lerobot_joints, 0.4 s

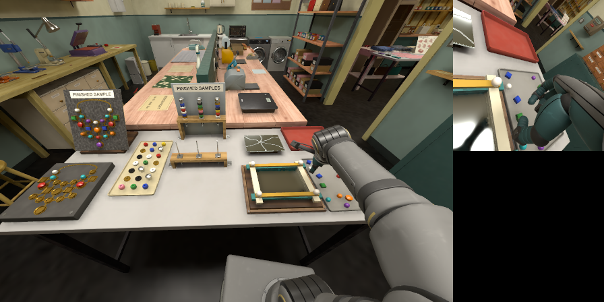R joints -17 -17 -20 116 -35 53 53, 435 -95 116, 0 0 -100, 75 -66 0, 13, tips 14 21 90, 14 58 91, 6 37 62. Torso joints 407. Base. Head 8 42. Camera 39 169 528, 73 10 -68, 14 -99 0
{"j1.pos": -17.2, "j2.pos": -16.5, "j3.pos": -20.1, "j4.pos": 115.9, "j5.pos": -34.9, "j6.pos": 53.1, "j7.pos": 52.9, "grip.pos": 17, "thumb_x.pos": 13.9, "thumb_y.pos": 21.0, "thumb_z.pos": 90.1, "index_x.pos": 14.2, "index_y.pos": 57.6, "index_z.pos": 91.2, "middle_x.pos": 5.7, "middle_y.pos": 36.6, "middle_z.pos": 61.7, "t1.pos": 407.1, "forward.pos": 0.0, "left.pos": 0.0, "turn_left.pos": 0.0, "pan.pos": 8.0, "tilt.pos": 41.9}

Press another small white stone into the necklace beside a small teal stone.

{"j1.pos": -17.2, "j2.pos": -16.5, "j3.pos": -20.0, "j4.pos": 115.9, "j5.pos": -35.0, "j6.pos": 53.1, "j7.pos": 53.1, "grip.pos": 17, "thumb_x.pos": 13.6, "thumb_y.pos": 21.3, "thumb_z.pos": 90.0, "index_x.pos": 14.0, "index_y.pos": 57.8, "index_z.pos": 91.6, "middle_x.pos": 5.7, "middle_y.pos": 36.4, "middle_z.pos": 61.2, "t1.pos": 407.1, "forward.pos": -15.4, "left.pos": -79.9, "turn_left.pos": -7.0, "pan.pos": 8.0, "tilt.pos": 41.9}
